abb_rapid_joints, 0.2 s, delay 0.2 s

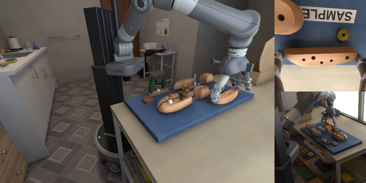R joints 46 50 42 77 -52 74 -70, 682 -216 56, 4 5 -100, 66 74 6, 151, tips 0 -89 175, 30 112 168, 0 85 178, -30 112 167. Torso joints 653. Base. Camera 497 -854 343, -34 83 -43, 93 36 -5
MoveAbsJ [45.8,49.9,42.1,77.4,-52.2,74.3,-70.1], vmax, fine, tool0;
g_MoveTo 151.4;
Set_thumb [0.0,-89.3,175.4];
Set_index [30.3,111.5,167.5];
Set_middle [0.0,85.5,178.1];
Set_ring [-30.3,112.2,167.3];
Set_torso [652.6];
Set_base [0.0,0.0,0.0];

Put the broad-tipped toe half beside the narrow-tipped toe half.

MoveAbsJ [46.1,48.3,42.5,77.3,-51.5,75.9,-71.2], vmax, fine, tool0;
g_MoveTo 136.8;
Set_thumb [0.0,-71.1,180.3];
Set_index [30.3,100.2,173.9];
Set_middle [0.0,56.3,184.0];
Set_ring [-30.3,106.3,171.1];
